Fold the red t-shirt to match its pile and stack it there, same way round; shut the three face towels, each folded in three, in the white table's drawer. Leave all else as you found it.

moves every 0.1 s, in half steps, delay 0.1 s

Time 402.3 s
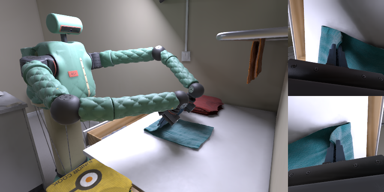C517 R518609458455582537437442552003e422552397 L550609497455582536563558448003e526511584

R516528481507500508500 L517528482507500508500
R513518487 L511518487
R506508491 L506506494
hold
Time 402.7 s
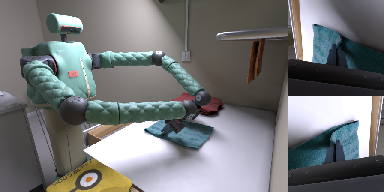C517 R523616454450577541441436549003e427556402 L555616493450577540559564451003e525520573

hold
hold
R497498499501500502510 L498498501501500502510
R498498497501500502517 L499498498501500502517
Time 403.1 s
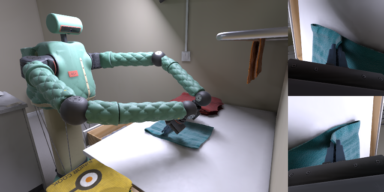C517 R523616454451577541440436549003e427555402 L555616493451577540560564451003e525520573

R498498497500500500500 L501498497
R501494497499500498511 L502496496499500498522
R506486491498500497500 L508486493498500497500
R515476486496500493508 L513474487496500493509e493502469
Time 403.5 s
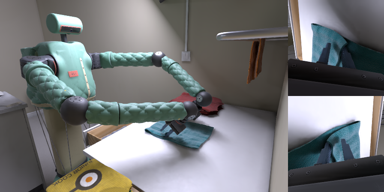C517 R523616453450577541441436549031e427555402 L556616492450577540559564451030e524521572

R527454475492500491500 L527456475492500491500e491492461
R539440465488500488500 L539440465490500487500
R545450459484500482500 L546448460484500482500
R545474459480500475504 L544474461481500476503
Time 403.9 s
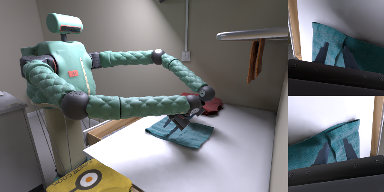C517 R530607447457583535436444553039e430547403 L563607486457583535564556447039e524514570

R547488458476500472500e520472514 L550488458476500472500e491504473
R552490455476500472500e521472515 L551490453475500471500e494502471
R552492455476500472500e522476517 L552492455475500471500e495508473
R553496452475500471500 L551496453476500472500e493514469
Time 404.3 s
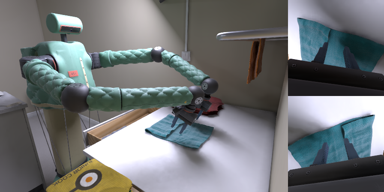C517 R540605439472593523428463559043e430541402 L572605479472593523572536441042e524511570

R554506451476500472500 L554504451476500472500
R554518451477500474500 L554518451479500473500
R547540458481500476500 L547540458481500476500
R534554470484500482500 L534554470484500482500
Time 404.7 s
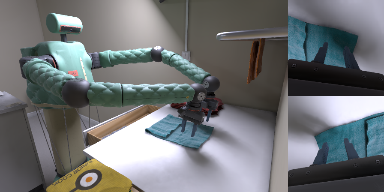C517 R552607429491599507423488563043e432538403 L584607469491599507577512437042e523512568

R517556485490500487500 L515554486490500487500e493554469
R503540498 L503542498e492544467
R496520500 L497522502
R496504500
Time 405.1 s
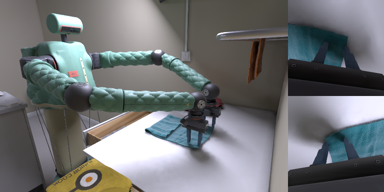C517 R557618425500600500423500563043e432543404 L589618465500600500577500436042e523518566

hold
hold
hold
hold
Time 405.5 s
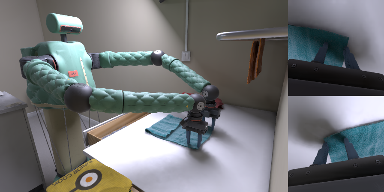C517 R557619425500600500423500563043e432543404 L589619465500600500577500436042e523518566

hold
R498496504
hold
hold
R497496499
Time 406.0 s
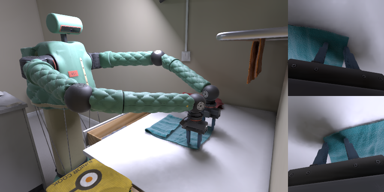C517 R557619425500600500423500563043e432543404 L589619465500600500577500436042e523518566

hold
R497500499 L497500499
R498506501 L497504499
R497510502 L498508501
R497510502 L498510501
R497508499 L497508502
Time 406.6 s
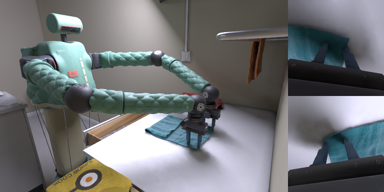C517 R557620425500600500423500563043e432544404 L589620465500600500577500436042e523519565

L497506502
hold
hold
hold
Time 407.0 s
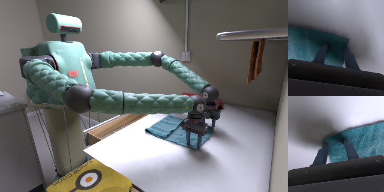C517 R557621425500600500423500563043e432544405 L589620465500600500577500436042e523520565

R497506502500500500497 L495506503500500500497
R493506504500500500492 L493506504500500500492
R491506505 L491506505
R490506503500500500494 L491506505500500500495
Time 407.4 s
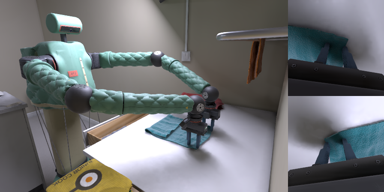C517 R556621426500600500423500563035e432544405 L589620465500600500577500437034e523520565

R491506505 L490506506
R491506505500500500496 L492506507500500500495
R491506505 L491506508
R491506505500500500495e511506514 L491506508500500500495
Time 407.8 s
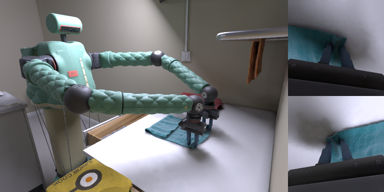C517 R556621427500600500423500563025e432544404 L588620465500600499577500436024e523519567

R491506505 L491506508
R491506505500500500495 L492506507500500500495
R491506505 L492506507
R490506503500500500493 L492506507502500499493
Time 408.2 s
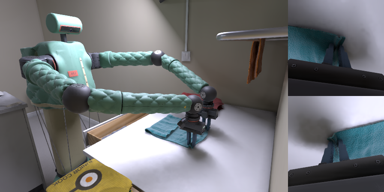C517 R555621427500600500422500563015e431543403 L587620466500600499577499436014e524519568

R489506504500500500493 L491506508502500499493
R489506504 L489506509
hold
L493506504501500502500
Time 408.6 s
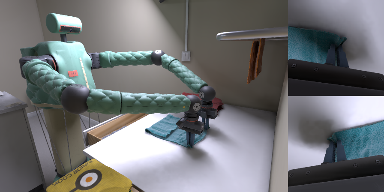C517 R553621428501600500422501563007e430543402 L586620467501600500577499436007e524518570

hold
hold
hold
R491496505497500499500 L493496504498500497500
R486484508495500496500 L489486509495500496500
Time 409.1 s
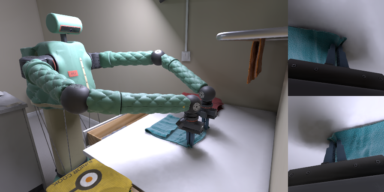C517 R553621428501600500422501563007e430543402 L586620467500600500577500436007e524518570

R482470513492502491500 L483470515493500492500e502482520
R477456516491500489500 L476456519491500489500
R472450519490500487500 L473446521489500486500
R471452522490500487500 L472452524489500486500
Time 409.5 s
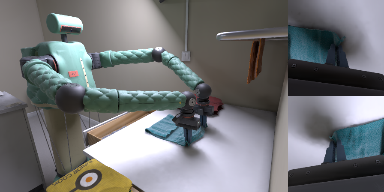C517 R551616431506600495423508563007e426540397 L583616470506600495577492437006e525510578

R471458522490500487500 L472456524490500487500
R472462524490500487500e491482489 L471462525489500490500e501478537
R470466523490500487500 L469466526488500488500
R467466527487500487500 L467468527489500486500
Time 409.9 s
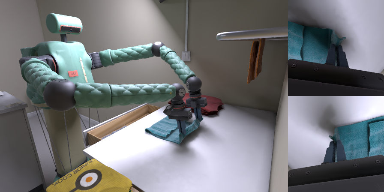C517 R544606436517598487425522562007e419533390 L577606475516598486575479438006e525499594

R462472530487500487500 L464470529489500486500e501498548
R462472530489500486500 L462472530487500487500e504516556
R462476530489500486500 L461478533487500487500e503518555
R462482530487500487500 L460482531488500484500e499506545
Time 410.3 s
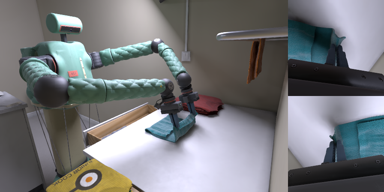C517 R538601441526594479427533560007e416531387 L570601480525594479573467440006e525496604

R461488533486500485500 L460488531488500484500e498502539
R460496531486500485500 L460494531486500485500e498506539
R460504531488500484500 L460502531487500487500
R460512531489500486500 L460512531486500485500
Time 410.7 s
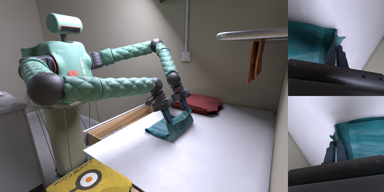C517 R530599448536589471431546556006e413529385 L563599487536589471568454444006e523495617

R462516530487500487500 L462518530488500484500
R462520530486500485500 L462520530488500484500
R464522529486500485500e506520506 L465520528486500485500
R466524525489500486500e511518510 L464526526487500487500
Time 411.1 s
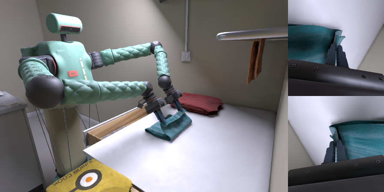C517 R522602454545581463437558551006e412532384 L555602493545581463563441448006e523501627

R468528524489500486500 L468528524489500486500
R469532521489500486500 L470532523489500486500e500550523
R470532523487500487500 L470532523487500487500
R470530523487500487500 L470528523489500486500
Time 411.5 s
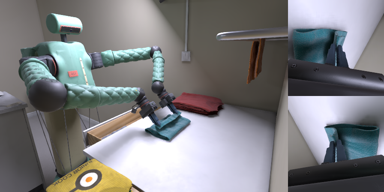C517 R516608459553573457444569546006e413535386 L549609498553573456556431454006e522511635

R473522521491500489500 L472522519491500489500
R479514515493500492500 L479514515492500491500
R488506507497500495500 L488504507
L494500501
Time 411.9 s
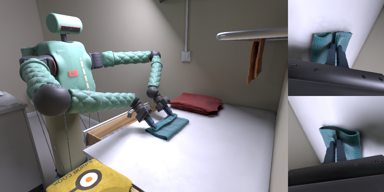C517 R511614463559565452450576541006e415540388 L543614503559565452550424459006e520520641

hold
R497496499
R498496501500500500497
hold
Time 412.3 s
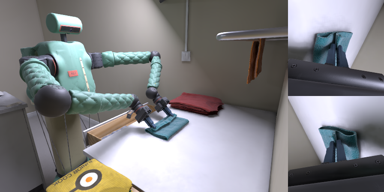C517 R510614464560564452450577541006e415541388 L543614503559564451550423459006e520521642

R497498499500502500509 L498496501500500500508
R496496500 L496496500
R494496501500500500518 L494496501500500500517
R493496504 L493494504
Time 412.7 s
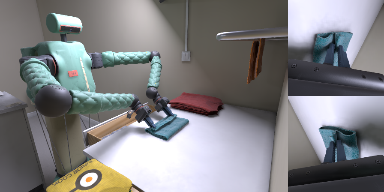C517 R510614464559564451450577541014e415541388 L543614503559564451550423459014e520521642

R491494505500500500509 L491494505500500500508
R486492508 L486492508
R482490513501500502504 L480490514503500501505
R473482521505500504500 L473480521505500504500
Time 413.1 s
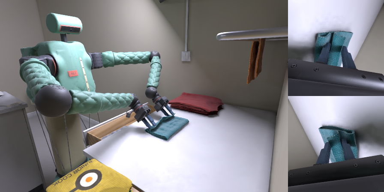C517 R509613465559564451450576541032e415541388 L541614504559564451550423460031e520521643

R465470528508500509505e502488499 L466470525509500511504e495466510
R466466525510500513500 L464468526511500514500e497456502
R471470522511500514500 L471470522513500513500
R481482511516500518500 L482480513515500517500
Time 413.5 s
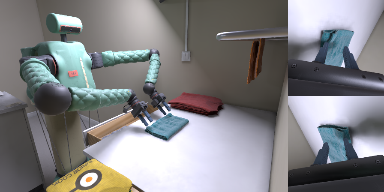C517 R503609470555570455446571544040e415538387 L535609509555570455555429456040e518514647

R491490505520500521503 L493490504520500521504e506468475
R497494499522500524500 L499494498522500524500e508472467
R499496498522500524500 L497496499522500524500
R499496498522500524500 L499494498522500524500
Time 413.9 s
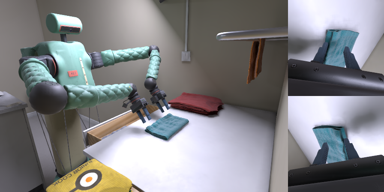C517 R501606472544583464436556552043e413537385 L533607511544582464564443448044e518507644

R499496498522500524503 L499496498522500524500
R499496498518500522500 L498496497518500522500e510490459
R499496498515500517500 L499496498515500517503
R500496500508500509500 L497496499509500511500
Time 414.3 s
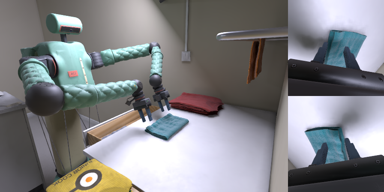C517 R501606471528593477428536559046e411538384 L534606511528593477572463441044e520501638

hold
R498498501
hold
hold
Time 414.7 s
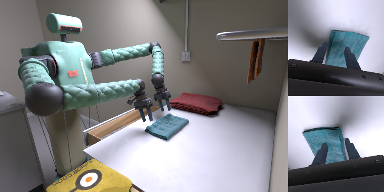C517 R501606471524595480427531560046e411538384 L534606510524595480574469440047e520500636

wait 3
R496498498
hold
R496498498
hold
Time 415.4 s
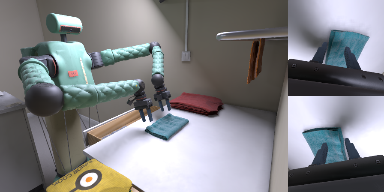C517 R501606471524595480427531560046e410538384 L534606510524595480574469440047e520500636

hold
R503506501504500502500 L500506496502500503500
R510516501506500506500e510510508 L501516490506500506500
R513528499508500509500 L502528485508500509500
R515536498509500511500 L501538483509500511500
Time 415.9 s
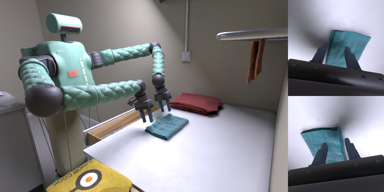C517 R502608471522596482426528561046e411539384 L534608510522596482574472439047e521501634

R511544496509500511500 L502544487508500509500
R507542496507500508500 L502540492507500508500
R501534497505500504500 L501534497505500504500
R499524498 L499524498504500502500
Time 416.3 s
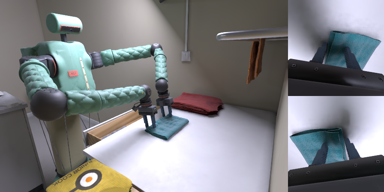C517 R505617470514598488424519562046e412544386 L535617507514598487576481438047e523505627

R497512499 L497512499
R497506499
hold
hold
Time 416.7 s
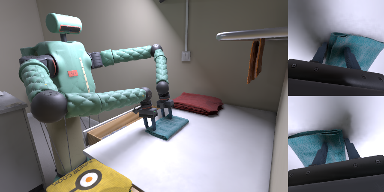C517 R506620470514598489424518563046e412546386 L536620507514598489576483437046e524507625

R501506497500500500496 L499504498500500500495
R501506495500500500490 L501504497500500500490
R501506495 L502504496e503502482
R501506495500500500490 L503502493499500498495e503502482
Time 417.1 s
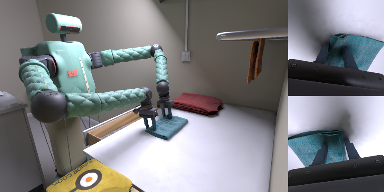C517 R506620470514598489424517563037e412546386 L536620507513599489576483437037e524507625

R501504495500500500496 L504502495
R501504495500500500492 L501502497500500500495
R501504495 L501502497
R500504496498500501495 L501502497501500502496
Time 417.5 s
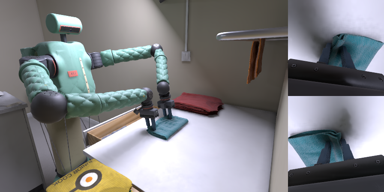C517 R507620469514598489424517563029e412546386 L537620506514598488576482437028e524506624

R501504495 L502502496
R500504496500500500494 L503504498500500500494
R501504495 L502504499
R501504495500500500490 L502504499500500500490
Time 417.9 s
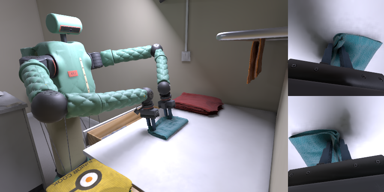C517 R508620469514598489424518562021e412546386 L538620505514598488576482437020e524506623

R503504493500500500490e509498506 L502504496501500502490
R503506493501500502492e509500506 L502504496503500501493
R501504495499500503492e506506506 L503504498502498499493
R498506497500500500493e502510503 L502506499500498500494
